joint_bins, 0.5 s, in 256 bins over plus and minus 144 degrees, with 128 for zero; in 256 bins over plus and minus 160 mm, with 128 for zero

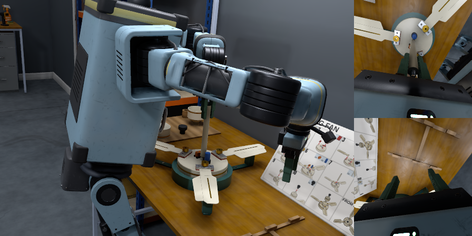R joints 103 73 -107 115 -96 77 -88, 381 -379 205, 0 0 -100, -76 -65 0, 74. L joints 100 12 -95 118 87 -86 -154, 289 -10 251, 0 0 -100, -98 -17 0, 20. Torso joints 506. Base. Camera -259 -1112 668, 34 88 -34, 94 -34 6

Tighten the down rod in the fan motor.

128 128 128 128 128 128 128 171 127 128 129 128 128 127 182 82 128 128 128 128
